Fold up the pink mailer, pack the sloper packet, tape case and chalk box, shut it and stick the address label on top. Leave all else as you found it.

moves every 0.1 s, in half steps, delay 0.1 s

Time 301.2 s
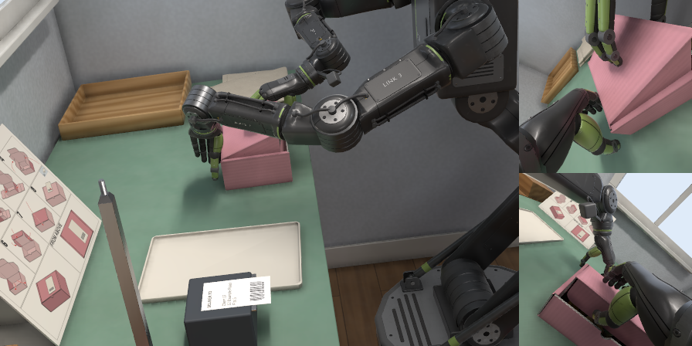C528 R478679649460591492410459483057t515511624i521583625m504584625r488584621l474583611e511637734 L447692639490600500502500400068t515494624i521412625m504411625r488411621l473409609e516652582

hold
R511500504502498493500t500504500 Li502500500
R529502508504496479500
R533506507505496471500
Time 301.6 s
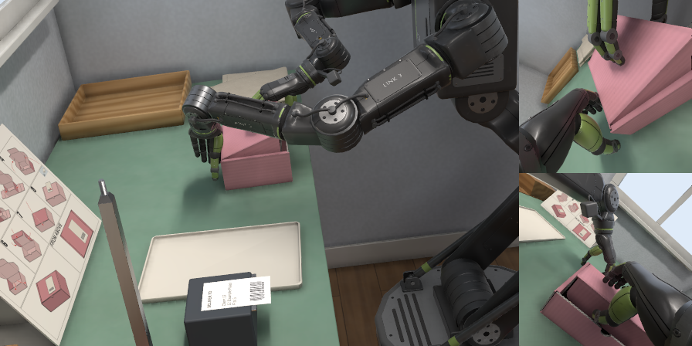C528 R480680650464593493409463481056t515512625i521583625m504584625r488584621l474583611e511637734 L447692639490600500502500400068t515494624i521412625m504411625r488411621l473409609e516652582

R528512504507498470500m500499500
R520516500507500470500t500498500 Li499500500
R513516498505500471500t500497500
R507518500505500476500m500497500
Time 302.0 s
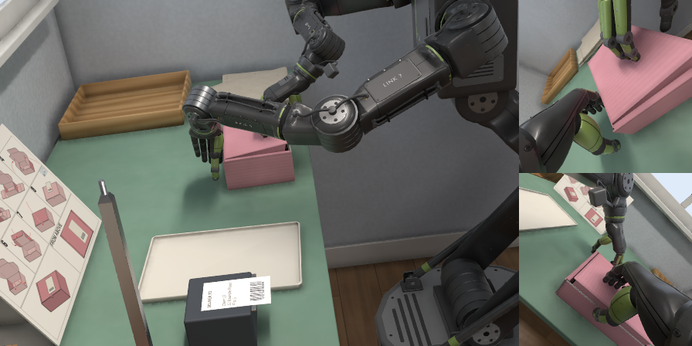C528 R486683650486599497403485479056t515513625i521583625m504585625r488584621l474583611e511636734 L447692639490600500501500400068t515494624i522412625m504411625r488411621l473409609e516652581

R503516500504500485500t500498500e499500498
R501512502e499496498
R501506502502500496500
R501486502
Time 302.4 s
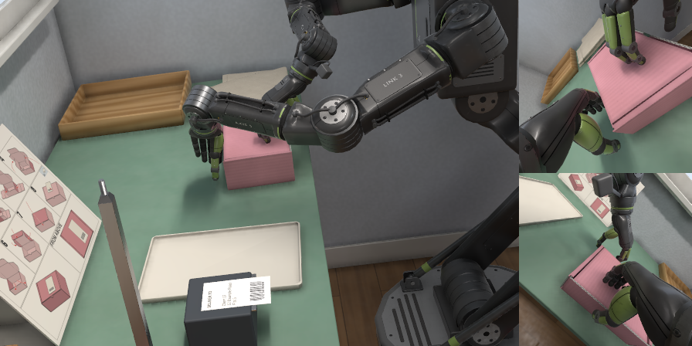C528 R486685650494600498402494479057t514511624i521583625m504584625r488584621l474583611e510635734 L447692639490599500501500400068t515494624i521412625m504411625r488411621l473409609e516652581

R498458501
R497454500
R501476502m500501500
R503492500
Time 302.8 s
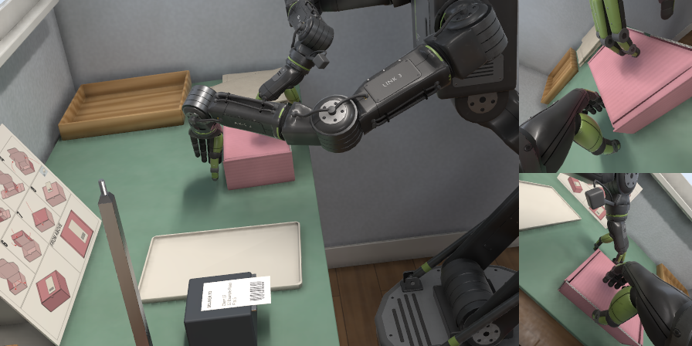C528 R486679650496600499402496479057t514511624i521583625m504582625r488584621l474583611e510632733 L447692639490599500501500400068t515494624i521412625m504411625r488411621l473409609e516652582

hold
hold
hold
R486482541504484499500t501505500i500495500m500495500r500495500l499500498 L483466475500492490500
R470468580509470498500l499496498 L471434449501484482500
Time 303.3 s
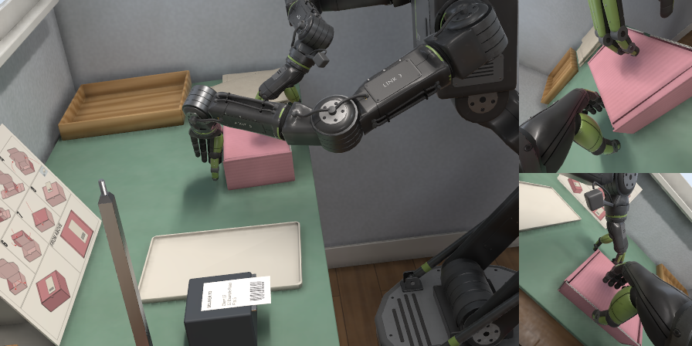C528 R486679650496600499402496479057t514511624i521583625m504583625r488584621l474583611e510632733 L447692639490599500501500400068t515494624i521412625m504411625r488411621l473409609e516652581

R464460598510466497500i500495500m500495500r500495500 L484414442508480487500
R464462595509464496500t500499500i500499500m500499500r500496500 L507414442514480495500
R466472581506462498500t501511498i500494499m500497499l500499500 L522414436517478502500
R469484571504462502500t500503500i500497500m500498500r500498500e545486566 L526414435519478506500
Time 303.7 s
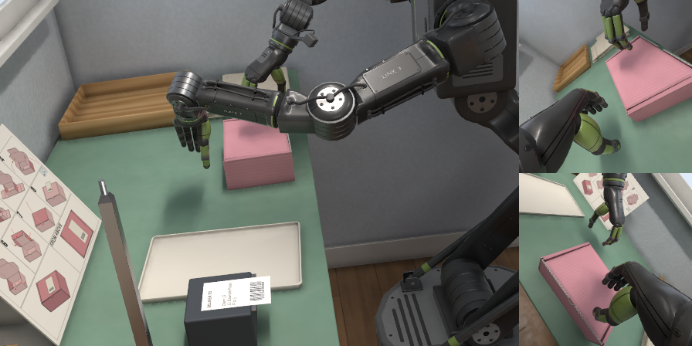C528 R478672669498600505410500456048t515515625i521578625m504578625r488578622l473579609e518626752 L444677627499600505514505401068t515494624i521412625m504411625r488411621l473409609e515644577

R469490569502462503500t501514498i500492499m500496499 L527414437519478506500
R468490570502462503500t499498501i500501501m500501501 L527414439520478503500
R469494569501460502500t499497500i500502500m500500501 L527418442520478503500
R470492563501464502500t499493501 L525420446518480504500
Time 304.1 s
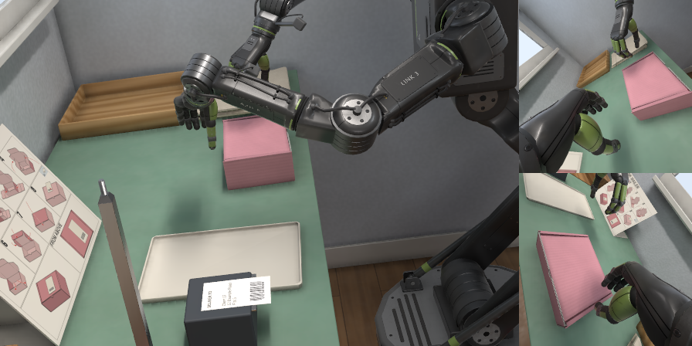C528 R471669684494600507426501433034t516525624i521572625m504575625r488577622l473578609e527624765 L449659614493598518530519407068t515494624i521412625m504411625r488411621l473409609e523644560

R480494540501476502500 L516448465
R495496514 L508482487504498502500
L502498499
L501500502500500500500
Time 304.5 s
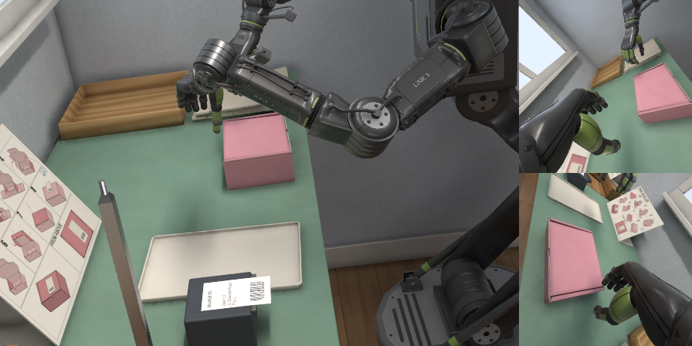C528 R467668693493600506439500421042t515518624i521576625m504576626r488577622l473578609e531625769 L452648607489596526538528412068t515494624i521412625m504411625r488411621l473409609e528643553

hold
Lt500502500i499497500m500505499r500501500
Lt500508501i497491501m500522491r500516496l501508502
Lt500513500i495486500m501541469r501541478l503532499
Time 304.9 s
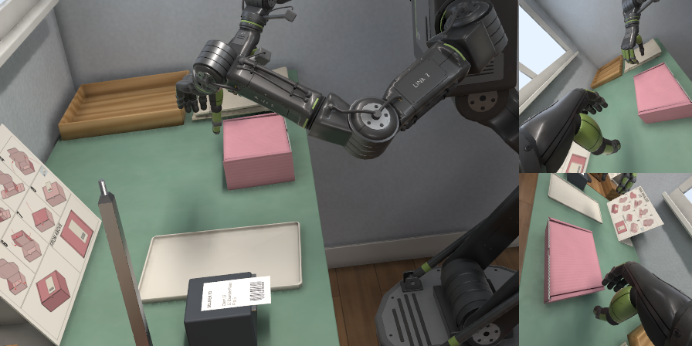C528 R467668693493600506439501421042t515518624i521576625m504576626r488577622l473578609e531625769 L452648607489596526538528412068t515495624i521411625m504412625r488411621l473409609e528643553

Lt500515498i495487498m502538455r502544459l507552477
Lm502521461r502531455l505542456
Lm501505479r501510469l502519458
Lm501501493r501502487l500500473
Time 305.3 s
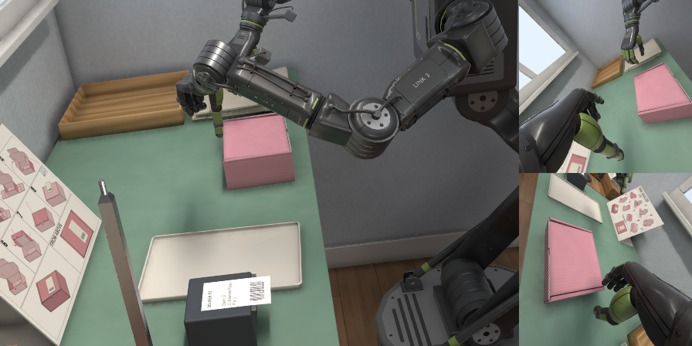C528 R466668693493600506439501421042t515518624i521576625m504576626r488577622l473578609e531625769 L452648607489596526538528412069t515510624i516396624m505456582r489458583l479461588e528643553

Li500499500m500500498l500499492
Lm500500499r500500498l501500498
L502498499500498500500r500499496l500500497
L499500496500496500500r500500498l500499497e502496493
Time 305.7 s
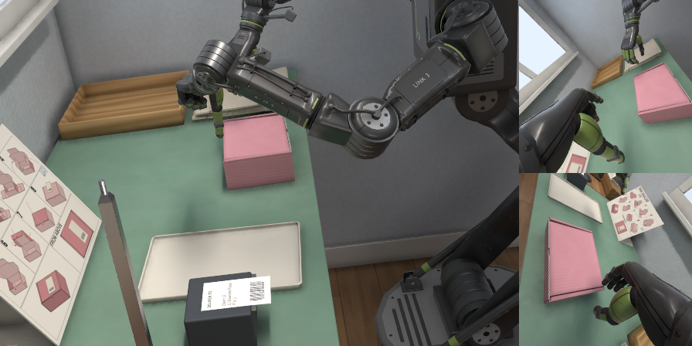C528 R467668693493600506439501421042t515518624i521576625m504576626r488577622l473578609e531625769 L452648607489596526538528412072t515512623i515394624m506456575r490460569l479462563e528643553

L494504489501492502500r500500498l500500498e506496488
L488510481501484502500e509498486
L482514473504478502500e515504484
L475520464505472504500e520506480
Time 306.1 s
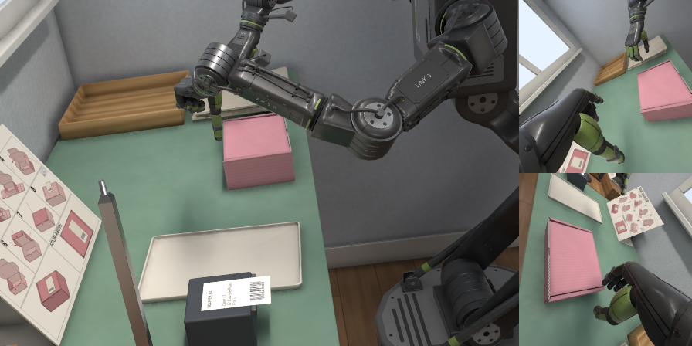C528 R467668693493600506439501421042t515518624i521576625m504576626r488577622l473578609e531625769 L450649604487596525544528415072t515512623i515394624m506456575r490460567l479461560e529643551

L472524453504466505500l500499500e525506476
L471526445505462506500e531504471
L470528435507460510500e537504467
L473526425507458512500e542504466
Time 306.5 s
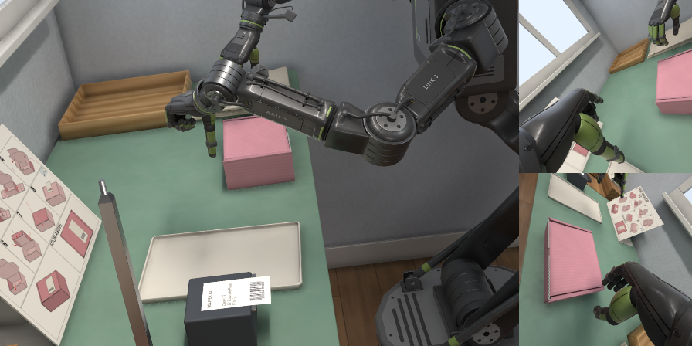C528 R466668693493600506439501421042t515518624i521576625m504576626r488577622l473578609e531625769 L443655595479595525562533429072t515512623i515394624m506456575r490460566l478461560e535644546

L477526417508456514500e546502465
L481524409509456518500e552498463
L490522404508458521500e557496462
L501516402508460524500e559490463
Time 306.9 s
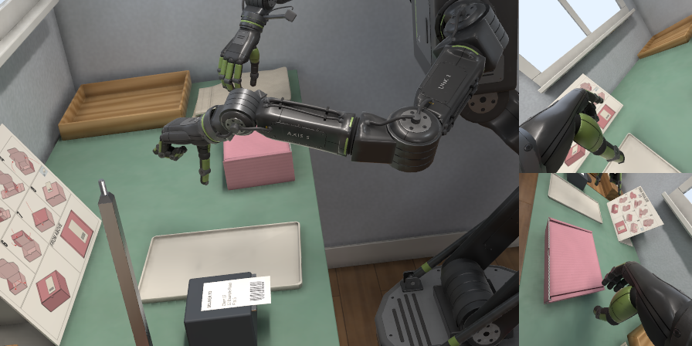C528 R467668693493600506439501421042t515518624i521576625m504576626r488577622l473578609e531625769 L437661577462590521578543454072t515512623i515394624m506456575r490460566l478461560e545644538

L511510399508464527500e563486465
L526506395508468527500e569480465
L543506395508470527500e572472466
L559500395506476528500e580464470
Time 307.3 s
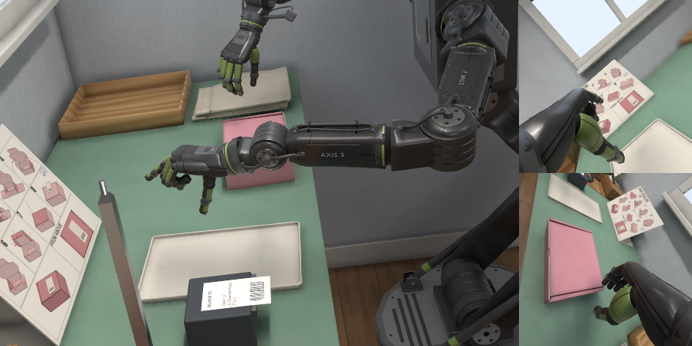C528 R467668693493600506439501421042t515518624i521576625m504576626r488577622l473578609e531625769 L438664554442580514578560480072t515512623i515394624m506456575r490460566l478461560e559641530

L577494399505482526500
L590490404504486522500
L599486415503490518500
L604484422502492513500
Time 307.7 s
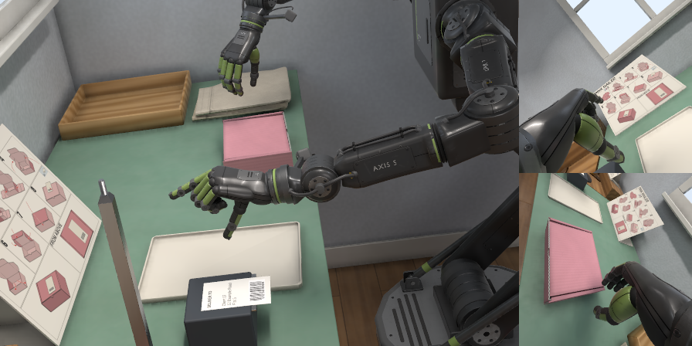C528 R467668692493600506439501421042t515518624i521576625m504576626r488577622l473578609e531625769 L452664531427568506567574495072t515512623i515394624m506456575r490460566l478461560e577631524

L602482433500494507500
L598478441498494504500
L591476451
L583474460500498500500
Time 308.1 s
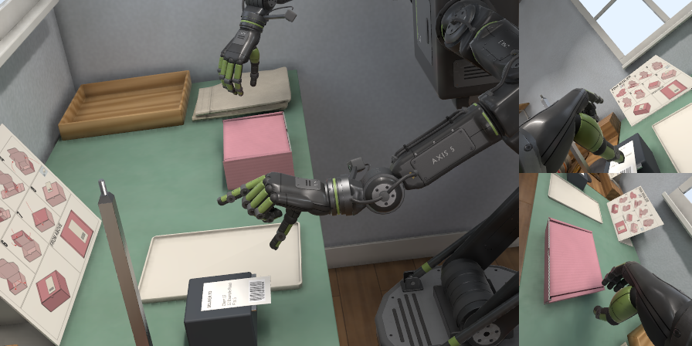C528 R467668693493600506439501421042t515518624i521576625m504576626r488577622l473578609e531625769 L474661515422562502562578499072t515512623i515394624m506456575r490460566l478461560e593616523

L573472470500498500500
L565472476e528448517
L555474483e519454516
L541478491e515464514
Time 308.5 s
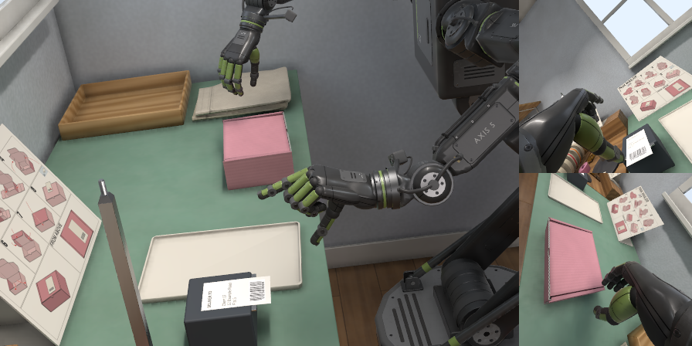C528 R467668693493600506439501421042t515518624i521576625m504576626r488577622l473578609e531626769 L490655507421562500562579500072t515512623i515394624m506456575r490460566l478461560e601604527

L531484494e510476510
L519488496e505484506
L509492498
hold
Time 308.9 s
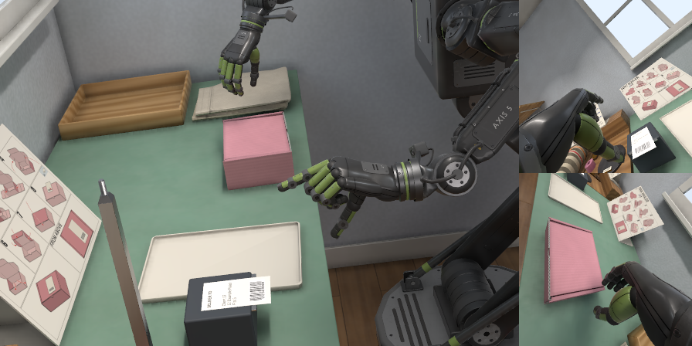C528 R467668693493600506439501421042t515518624i521576625m504576626r488577622l473578609e531625769 L497652505421562500562579500072t515512623i515394624m506456575r490460566l478461560e604598529

L501498502
hold
hold
L492540503501498504500t500483502i500512502
L484582505500498507500
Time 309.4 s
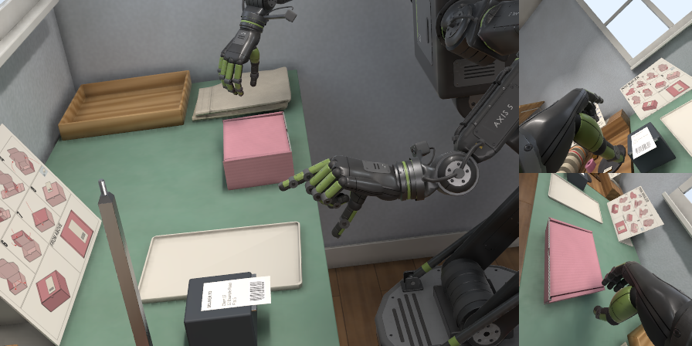C528 R467668693493600506439501421042t515518624i521576625m504576626r488577622l473578609e531625769 L497652504421561500561579500071t515512623i515394624m506456575r490460566l478461560e604597529

L479604506500498510500t500485501i500513501
L478600504498498511500t500490500i500511500
L475598507500498513500t500489500i500511500
L469592506499500516500t500487500i500511500
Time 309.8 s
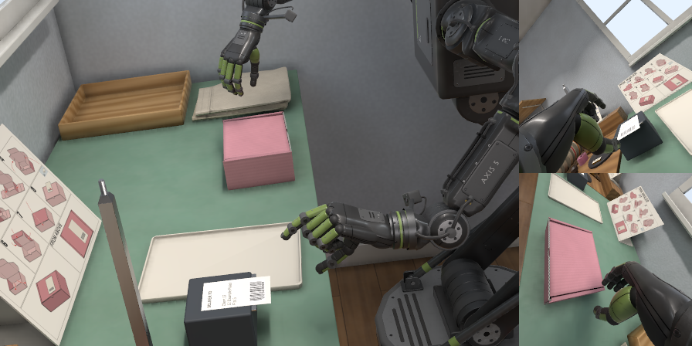C528 R467668692493600507439501421042t515518624i521576625m504576626r488577622l473578609e531625769 L492674505417555499555583501043t515492625i515412626m506456575r490460566l478461560e595613524

L456562501498500511500t500489500i500511500
L444528499t500491500i500511500
L447506500t500499500i500505500
L460500503t500497499i500506499m500500498r500500499l501500499
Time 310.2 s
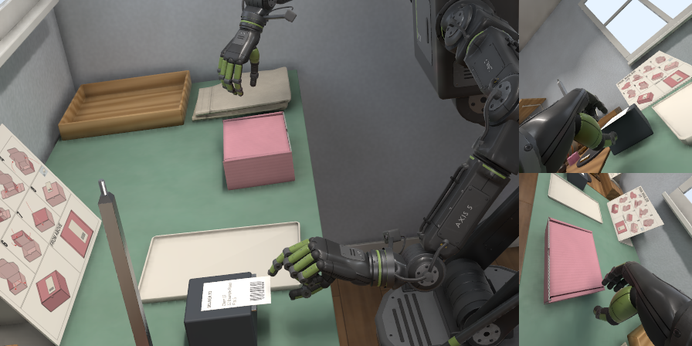C528 R466668692493600507439501421042t515518624i521576625m504576626r488577622l473578609e531625769 L481686505413550499550587501024t515479625i516426626m506456574r490460566l478461560e584629523

L478498501t500497500i499505500m500500499r500499500l501500500
L494496502t500497499i500504499
Lt500493499i500507499m500500498r500500497l500500498
Lt500498500i500502500m500500501r500501500l500501500
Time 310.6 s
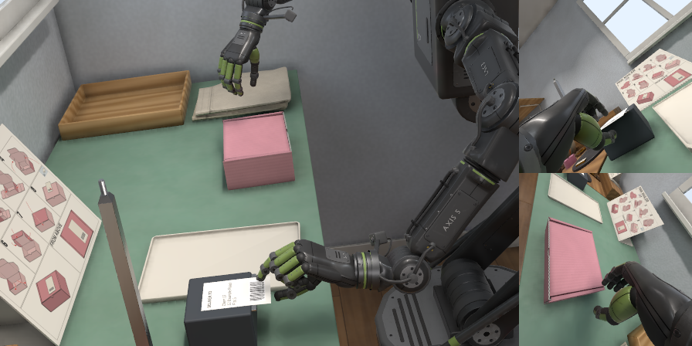C528 R467668693493600507439501421042t515518624i521576625m504576626r488577622l473578609e531625769 L477686505413550499550587501018t515477624i515431625m506456573r490459566l479461560e581632523

Lt500498501i500502501
L500502500t500498501i500502501r500500502l500500501
L498504501t500496500i500505500
Lt500494500i500506500
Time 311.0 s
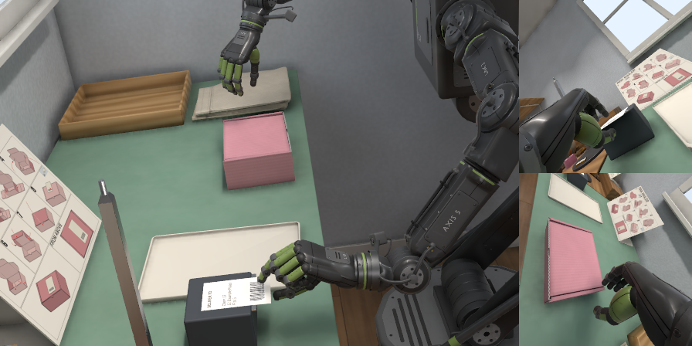C528 R467668693493600506439501421042t515518624i521576625m504576626r488577622l473578609e531625769 L477687505413550498550587501013t515473625i516434626m506457574r490460566l479461559e581633523

Lt500494500i500506500
L501498502i501506500
Lt500495500i501506500
Lt500495500i501506500
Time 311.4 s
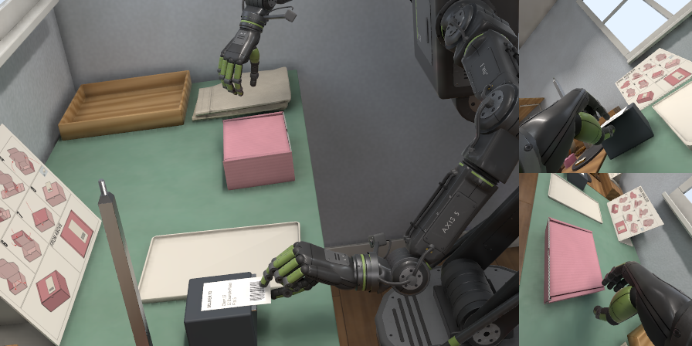C528 R467668693493600506439501421042t515518624i521576625m504576626r488577622l473578609e531625769 L477687505413550498550587501003t515467625i516441626m506456574r490460566l479461559e581633523

L502494503t499495500i500506500
L505480504t499494499i500506499
L510462503t500494500
L513434500t501497499i501504499
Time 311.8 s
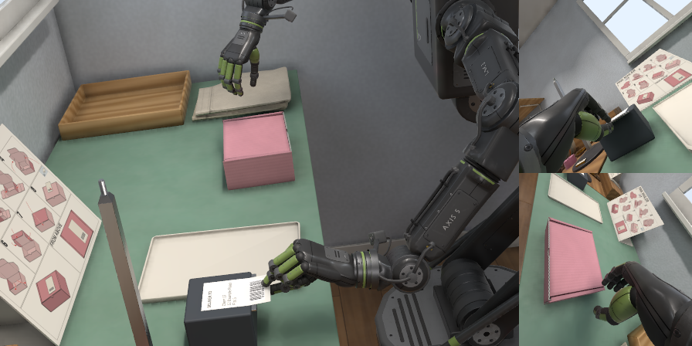C528 R466668692493600507439501421042t515518624i521576625m504576626r488577622l473578609e531625769 L477685505413550499550587501000t515461625i516447626m506456574r490460566l479461559e581632523

L511410502t501494498i501507498m500500498r500499498l500500499
L511396502t501493497i502508497m500500497r500500497l501500497
L510402503500500500500i501508497m500500497r500500497
L505438504m500500497r500500497l501500497
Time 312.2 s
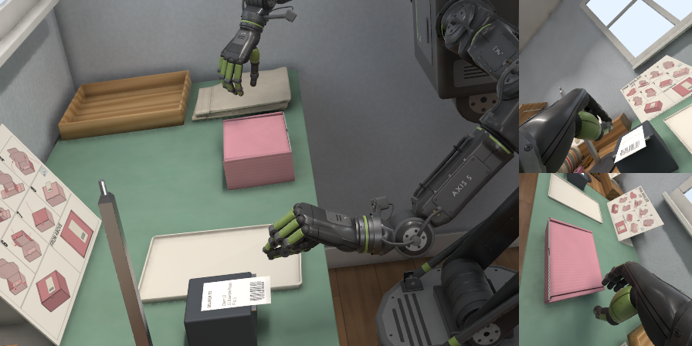C528 R467668693493600506439501421042t515518624i521576625m504576626r488577622l473578609e531625769 L479667505414550498550587501000t515460624i517450625m506456572r490460564l479461558e589621523

L502476503m500500497r500500497l500500498
Lm500500497r500500497l500500498
Lm500500497r500500497l500500498
L504502502t501496499i501504499
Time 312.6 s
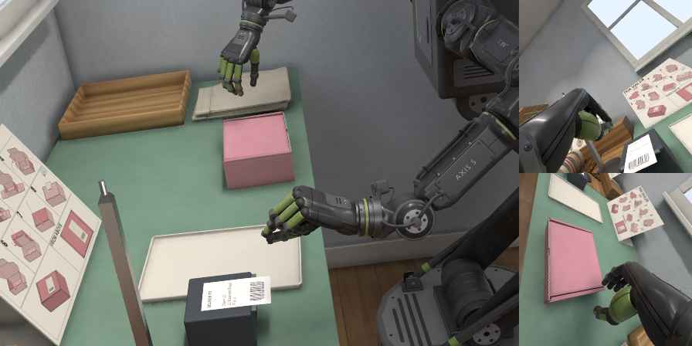C528 R467668692493600507439501421042t515518624i521576625m504576626r488577622l473578609e530625769 L480662505414550498550586501000t515460624i517450625m506456568r490460561l479461555e593617523

L518524504t500501499i500498500m500500501r499500500l501500500
L532550503t500510500i499489501m500500504r500499504l500500502
L531566501t500515500i498482500m500500506r500500504l500500505
L523568500i498479501m500500506r500501503
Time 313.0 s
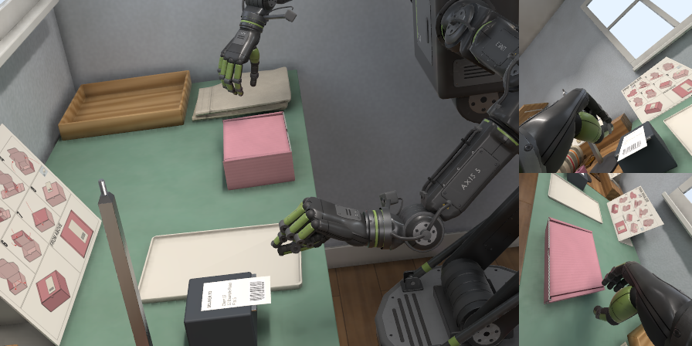C528 R467668693493600506439501421042t515518624i521576625m504576626r488577622l473578609e531625769 L484669506414550498550586501000t515465624i517446626m506456570r490460562l479461555e592618523

L516570501t500508500i499487499r500500502l500500503
L508568501i499496499r500500502
L481550502i500500499
L456526501r500500502
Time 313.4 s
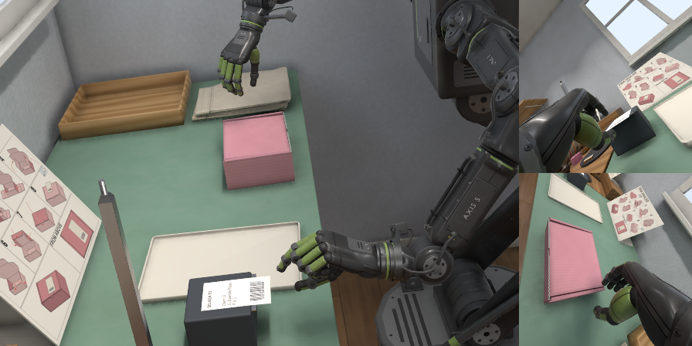C528 R467668693493600507439501421042t515518624i521576625m504576626r488577622l473578609e531625769 L486685505414550498550586501017t515475624i515431626m506456575r490460565l479461559e587626523

L447510500
L456502501
L474498502
hold
